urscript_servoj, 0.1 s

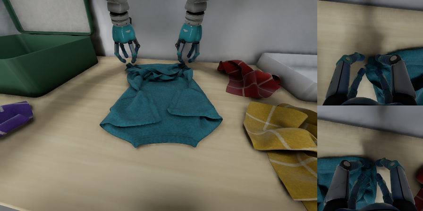R joints 89 14 -90 28 -83 66 -13, 670 -115 849, 24 2 -97, -69 -70 -18, 37, tips 0 -26 123, 25 0 123, 0 25 123, -25 0 123. L joints 86 16 -79 30 -95 69 -18, 671 125 848, 24 -1 -97, 63 -76 16, 37, tips 0 25 123, 25 0 123, 0 -25 123, -25 0 123. Torso joints 403. Base. Head 0 40. Camera 163 0 1004, 77 0 -64, 0 -100 0
servoj([1.5545, 0.2481, -1.5702, 0.4864, -1.4519, 1.1549, -0.2268]) # right
rq_move(180) # right
set_thumb([0.000, -0.026, 0.123]) # right
set_index([0.025, 0.000, 0.123]) # right
set_middle([0.000, 0.025, 0.123]) # right
set_ring([-0.025, 0.000, 0.123]) # right
servoj([1.4983, 0.2757, -1.3712, 0.5266, -1.6607, 1.2092, -0.3074]) # left
rq_move(180) # left
set_thumb([0.000, 0.025, 0.123]) # left
set_index([0.025, 0.000, 0.123]) # left
set_middle([0.000, -0.025, 0.123]) # left
set_ring([-0.025, 0.000, 0.123]) # left
set_torso([0.403])
set_base([0.000, 0.000, 0.0000])
set_head([-0.0007, 0.6967])

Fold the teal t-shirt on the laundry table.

servoj([1.5897, 0.2502, -1.5478, 0.4568, -1.4193, 1.2374, -0.2624]) # right
rq_move(178) # right
set_index([0.026, 0.000, 0.123]) # right
set_middle([0.000, 0.026, 0.123]) # right
set_ring([-0.026, 0.000, 0.123]) # right
servoj([1.5431, 0.2487, -1.3482, 0.4424, -1.6216, 1.2881, -0.3684]) # left
rq_move(178) # left
set_index([0.026, 0.000, 0.123]) # left
set_middle([0.000, -0.026, 0.123]) # left
set_ring([-0.026, 0.000, 0.123]) # left
set_base([0.000, 0.000, 0.0001])
set_head([0.0005, 0.6957])
